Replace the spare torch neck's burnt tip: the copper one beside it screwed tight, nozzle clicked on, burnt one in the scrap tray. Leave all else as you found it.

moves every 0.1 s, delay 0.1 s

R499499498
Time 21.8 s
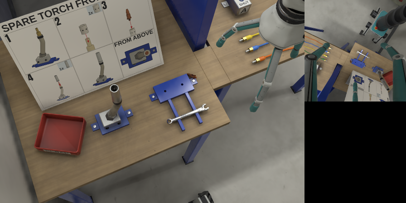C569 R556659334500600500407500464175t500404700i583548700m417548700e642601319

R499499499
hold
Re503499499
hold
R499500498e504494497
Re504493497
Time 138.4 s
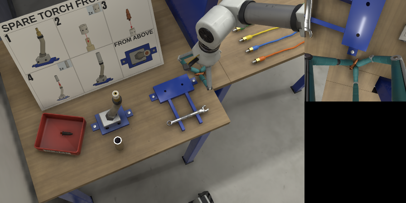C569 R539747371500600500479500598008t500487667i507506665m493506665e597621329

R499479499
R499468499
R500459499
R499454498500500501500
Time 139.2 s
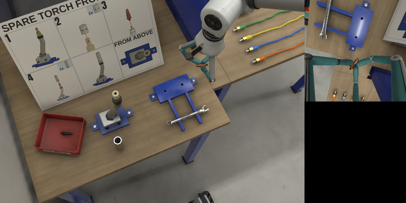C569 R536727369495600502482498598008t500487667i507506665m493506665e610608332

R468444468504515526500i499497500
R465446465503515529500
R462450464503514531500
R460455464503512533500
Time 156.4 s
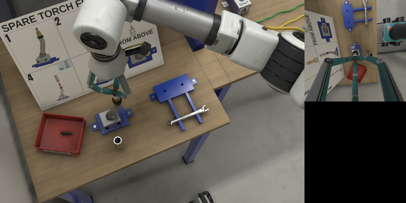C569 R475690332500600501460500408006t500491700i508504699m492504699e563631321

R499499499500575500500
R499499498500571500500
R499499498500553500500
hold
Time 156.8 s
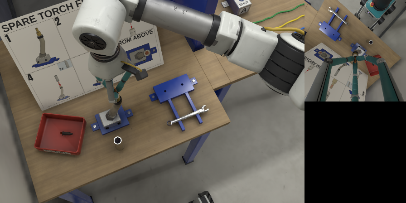C569 R475690332500600501408500461006t500491700i508504699m492504699e563632319

R499499499500514500500
hold
hold
Ri492495497m508494497
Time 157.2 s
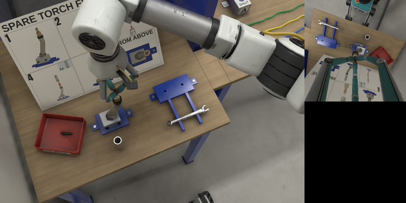C569 R475690332500600501402500479006t500491700i508505699m492504699e562633319

Rt500507498i494496498m506495498
Rt500502499i498499499m502498499
Rt500499500i500501500m499500500
Rt500499500i501501500m499501500
Rt500498500i502501500m498501500
Rt500498500i502501500m498501500
Rt500495500i504502500m496502500
Ri502502500m497502500
Rt500498500
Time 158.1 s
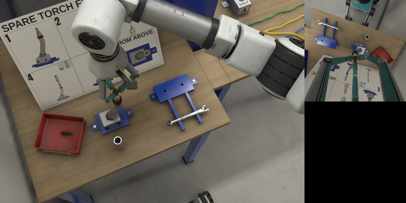C569 R475690332500600501402500480016t500485700i512507699m488507700e562633319

hold
R500499498500497500500i501500500
R500499498500478500500
R500499499500456500500
R500499499500437500500
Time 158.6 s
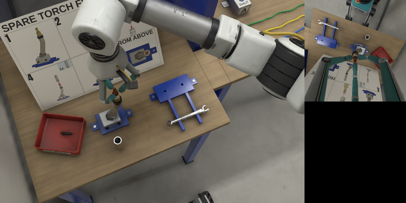C569 R475690332500600500404500470018t500485700i513508699m486507700e563632320

R500498500500428500500
R500499499500425500500
R499499499500424500500
R500499499500423500500
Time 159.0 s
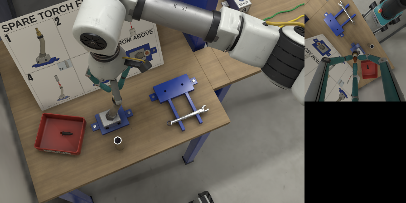C569 R475690332500600500440500420018t500485700i514508699m486507700e564628323

R500499499500423500500
R500499498500422500500e502487507
R499499498500422500500
R499499499500422500500
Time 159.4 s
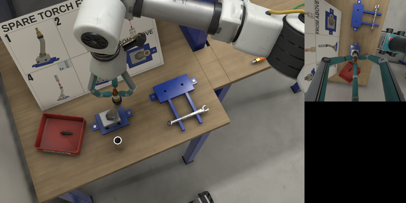C569 R475690332500600500526500403018t500485700i514508699m486507700e564622326

R499498499500423500500
R500499499500423500500
R500498499500423500500
R500499498500423500500
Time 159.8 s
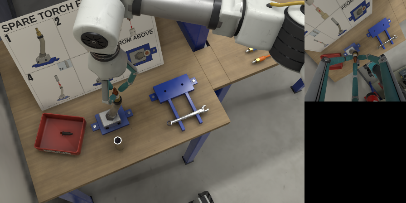C569 R475690332500600500582500443018t500485700i514507699m486507700e564618327

R500499499500423500500
R499499499500422500500
R499499499500422500500e500491503
R499499499500422500500
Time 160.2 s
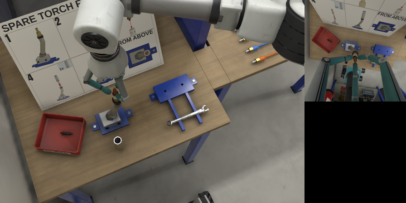C569 R475690332500600500596500530018t500485700i514507699m486507700e564613329

R500499498500423500500
R500499499500423500500
R500499499500423500500
R500499499500423500500
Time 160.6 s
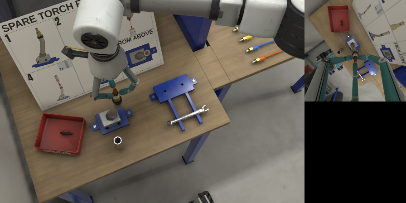C569 R475690332500600500554500584018t500485700i514507699m486507700e564611330

R499499499500422500500
R499498499500422500500
R499499498500426500500
R500499498500445499500
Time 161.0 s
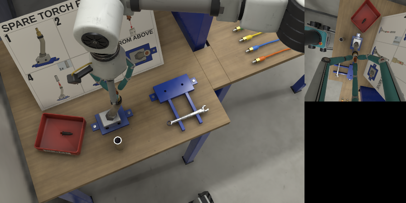C569 R475690332500600500466500594018t500485700i514507699m486507700e564607331

R499499498500467500500
hold
hold
R500499499
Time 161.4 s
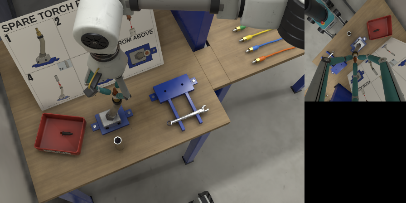C569 R475690332500600500434500575018t500485700i514507699m486507700e564606331

Rt500504499i498499500m503499499
Rt500506499i496498500m505498499
Rt500506500m505498500
Rt500504500i496498500m503498500
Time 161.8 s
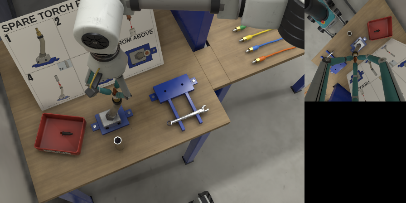C569 R475690332500600500433500575011t500489699i511506699m490506699e564606331

Rt500499500i496498500m503498500
Ri496498500m500499500
Rt500504499i497499499m503498499
Rt500509498i492496497m508495497
R500499499500504499500t500510497i491495496m510494496
R500499499500522500500t500508497i490494496e500505499
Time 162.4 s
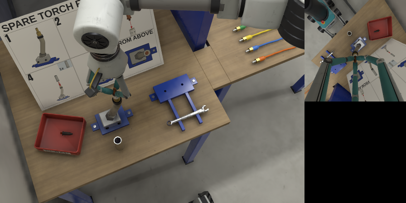C569 R475690332500600500434500575006t500491700i508505700m491505699e564606331

R499499499500544500500i490494495
R499499499500562500500t500508497m510494496
R499499499500572500500i489495495
R499499499500576500500m510493496
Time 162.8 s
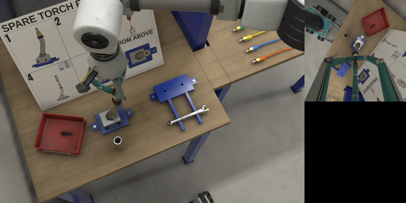C569 R475690332500600500470500596006t500491699i508504699m492505699e564608331

R500499499500577500500t500510497i488494495m511492495e501511497
R500499499500577500500t500511496i487493494m513492494
R500499499500577500500i486493494
R500499499500577500500
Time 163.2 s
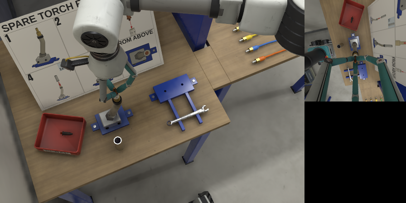C569 R475690332500600499548501588005t500491699i508504699m492505699e564611330

R500499498500578499500
R500499499500578499500e500513495
R500499498500578499500
R500499498500577500500
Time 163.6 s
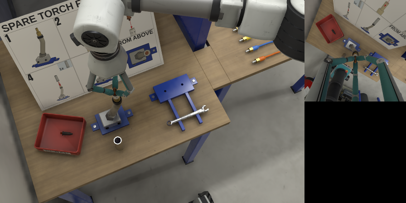C569 R475690332500600499596500527005t500492699i508504699m492505699e564615329

R500499498501577500500i486494495
R500499498501577500500
R500499498500578499500
R500499498500578499500
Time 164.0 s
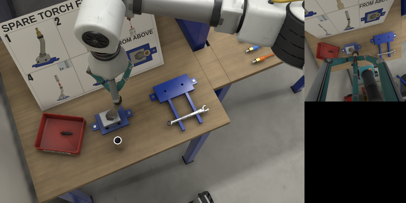C569 R475690332499600500586500449005t500491699i508504699m492505699e565618327

R500499498500578500500e499516493
R500499498500577500500
R500499498500577500500
R500499498500577500500
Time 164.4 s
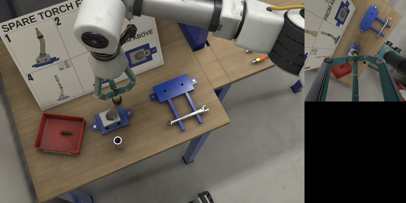C569 R475690332499600500523500403005t500491699i508504699m492505699e565623325

R499499498500578500500
R499499498500578499500
R499499498500578500500e495518489
R499499498500577500500
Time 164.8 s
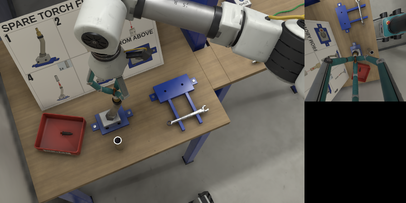C569 R475690332500600500445500416005t500492699i508505699m492505699e564627323

R499499498500574500500i486495495
R499499498500555500500
hold
R499499498500515500500
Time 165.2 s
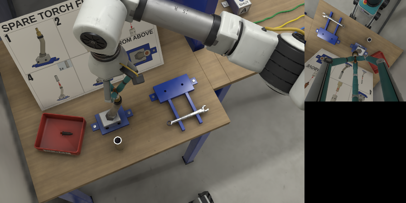C569 R475690332500600500404500472005t500492699i508505699m492505699e563632320

hold
hold
hold
hold
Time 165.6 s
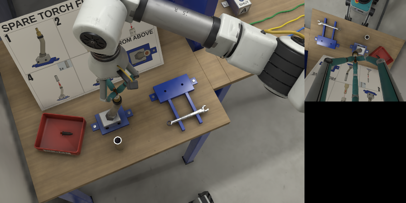C569 R475690332500600500402500480005t500492699i507505699m492505699e563632319

Rt500508497i490496496m510494496
Rt500503499i497499499m503498499
Rt500499500i501500500m499500500
Rt500499500i501501500m499501500
Rt500498500i502501500m499501500
Rt500498500i502502500m498501500
Rt500497500i503502500m497502500
Rm498501500
Rt500498500i502501500
